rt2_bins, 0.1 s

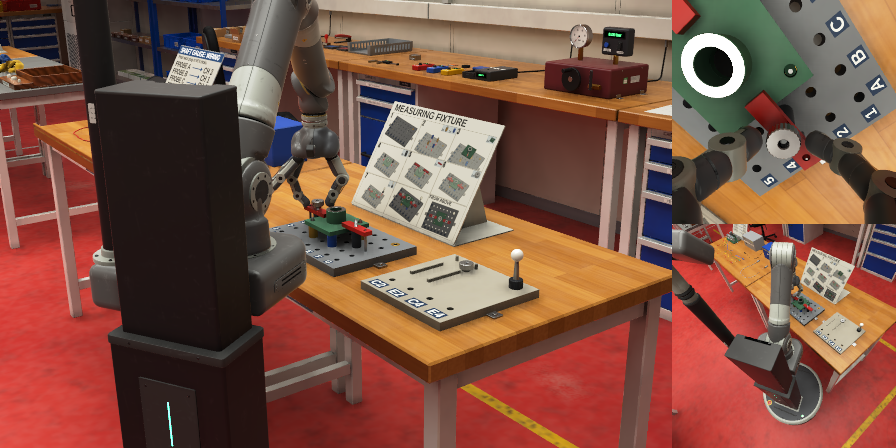R 596 112 98, 0 0 -100, -30 95 0, 36, tips 0 -31 176, 30 124 157, 0 28 178, -30 124 157. Base. Camera -1105 -778 674, 85 42 -32, 44 -90 -3

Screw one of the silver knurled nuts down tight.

0 127 127 128 128 129 167 196 128 128 128 128 128 128 128 128 128 128 128 128 128 128 128
